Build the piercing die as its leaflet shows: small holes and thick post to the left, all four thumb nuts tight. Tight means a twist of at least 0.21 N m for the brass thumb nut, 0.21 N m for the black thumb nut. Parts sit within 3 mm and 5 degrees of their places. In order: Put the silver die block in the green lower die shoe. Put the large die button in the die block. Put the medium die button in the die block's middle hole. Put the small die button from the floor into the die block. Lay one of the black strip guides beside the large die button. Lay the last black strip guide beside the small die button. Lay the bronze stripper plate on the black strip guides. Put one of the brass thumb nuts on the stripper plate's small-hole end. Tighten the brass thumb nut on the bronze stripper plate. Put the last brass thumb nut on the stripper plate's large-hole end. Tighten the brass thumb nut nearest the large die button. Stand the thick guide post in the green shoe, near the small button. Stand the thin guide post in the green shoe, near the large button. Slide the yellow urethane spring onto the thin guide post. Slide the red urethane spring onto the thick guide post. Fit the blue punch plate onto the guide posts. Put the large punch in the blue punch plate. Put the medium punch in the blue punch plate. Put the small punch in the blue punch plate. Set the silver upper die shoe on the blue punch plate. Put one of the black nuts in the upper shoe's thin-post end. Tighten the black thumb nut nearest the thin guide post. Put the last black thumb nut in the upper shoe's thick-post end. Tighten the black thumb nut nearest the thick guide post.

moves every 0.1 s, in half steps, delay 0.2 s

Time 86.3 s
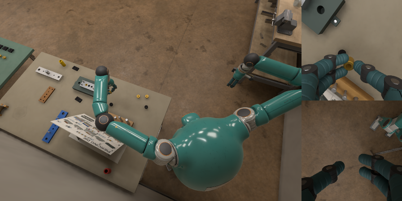C567 R635733380500600500445500417022t500480646i512519646m488519647e696674337 L428749374495600498596506528007t500511645i512487646m488486646e444692302

Li500505498m500505499 B518472523
B520470524
B521469525
Lt500496499i500503499m500504499 B522468526
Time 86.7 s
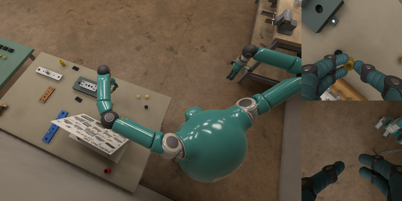C567 R636733395500600500450500413022t500480646i512519646m488519647e700674356 L430749375495600498594506534007t500511645i512487646m488486646e451692304

B523466528
B523465529
Lt500495498 B524464530
B524463530
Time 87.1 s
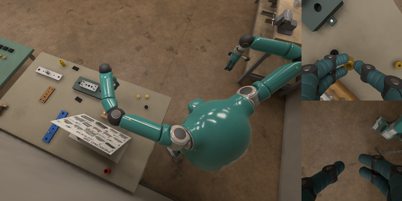C567 R636733414500600500458500409022t500480646i512519646m488519647e703674380 L432749377495600497591506542007t500511646i512487646m488486647e459692308

B525462531
B526462531
B526461531
B526461531
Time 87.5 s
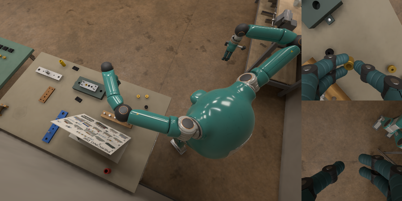C567 R634733435500600500466500406022t500480646i512519646m488519647e704674408 L435749380495600497586506550007t500511646i512487646m488486647e467692314

B526461532
B526462532
B526462532
B526462531
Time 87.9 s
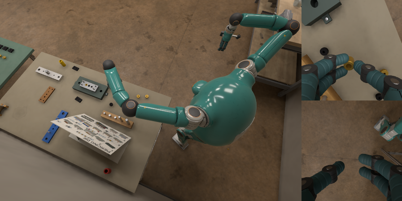C567 R630733457500600500475500403022t500480646i512519646m488519647e702674437 L437749383496600496581506558007t500511646i512487646m488486647e476692320

B525463530
B524463530
B524464530
B523465529
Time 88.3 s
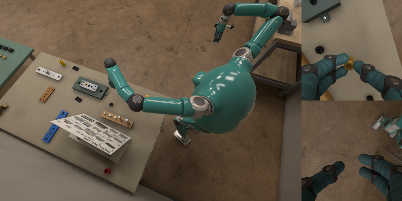C567 R624733479500600500485500401022t500480646i512519646m488519647e698674465 L439749386496600496575506566007t500511646i512487646m488486647e484692327

B522466527
B521467526
B521469525
B520471524
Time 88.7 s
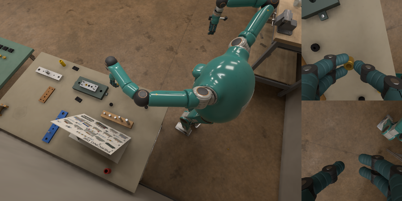C567 R617733498500600500494500400022t500480646i512519646m488519647e691674490 L441749389497600495569506572007t500511646i512487646m488486647e490692334

B518473522
B517474521
B515476519
B514478518
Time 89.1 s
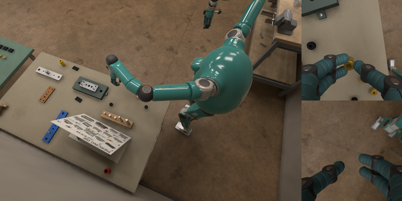C567 R609733513500600500501500400022t500480646i512519646m488519647e684674512 L442749392497600495563506577007t500511646i512487646m488486647e495692341

B513480516
B512482514
B510485512
B508488511
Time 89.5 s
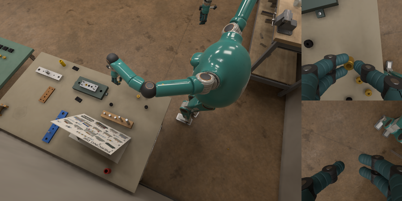C567 R603733524500600500507500400022t500480646i512519646m488519647e678674527 L443749394497600495559506580007t500511646i512487646m488486647e499692346

B506490509
B505492507
B504494504
hold
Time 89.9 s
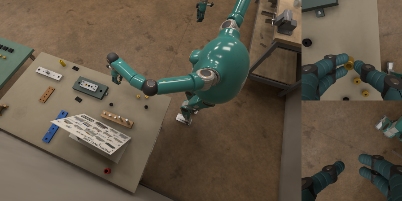C567 R599733531500600500510500400022t500480646i512519646m488519647e674674536 L443749395497600495556506582007t500511646i512487646m488486647e501692349

hold
hold
hold
hold
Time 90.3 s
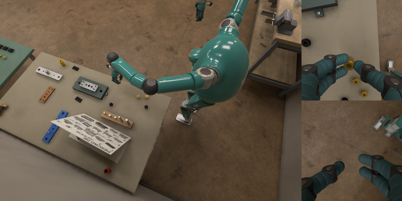C567 R598733533500600500511500401022t500480646i512519646m488519647e673674538 L443749396497600495556506583007t500511646i512487646m488486647e501692350

hold
B502500501
B509499503
B520499507
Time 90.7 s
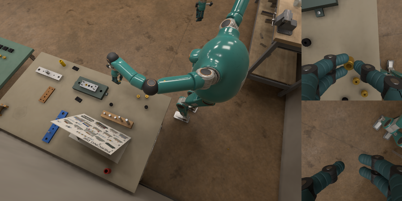C567 R598733532500600500511500401022t500480646i512519646m488519647e673674538 L443749395497600495556506583007t500511646i512487646m488486647e501692350

B531498511
B541497514
B549496517
B556496519
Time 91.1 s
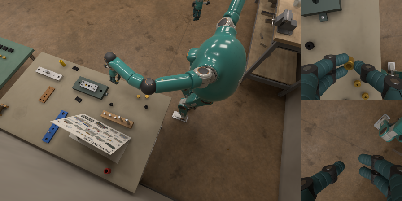C567 R592732535500600500512500401022t500480646i512519646m488519647e664674543 L439749395497600495555506584007t500511646i512487646m488486647e496692352

B561496521
B565497523
B566497523
B565496522
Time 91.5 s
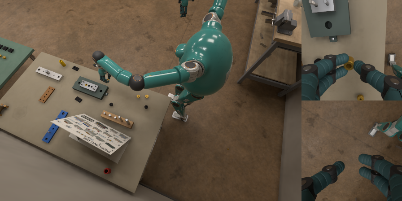C567 R562733547500600500518500402022t500480646i512519646m488519647e636674559 L418749399498600495549506587007t500511646i512487646m488486647e479692358

B561496522
B557496520
B551497518
B543497515
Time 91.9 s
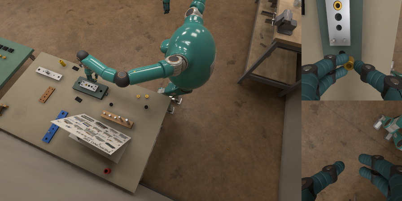C567 R528733558500600500525500403022t500480646i512519646m488519647e601674575 L395749400498600495543506590007t500511646i512487646m488486647e459692364

B534498512
B524498508
B513499505
hold
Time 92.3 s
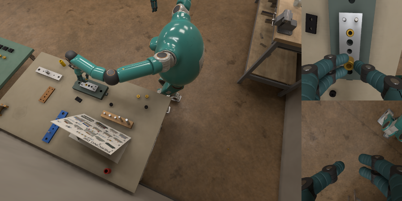C567 R505733565501600500530500405022t500480646i512519646m488519647e577674584 L379750400499600494539506592007t500511646i512487646m488486647e445692367

hold
hold
hold
hold
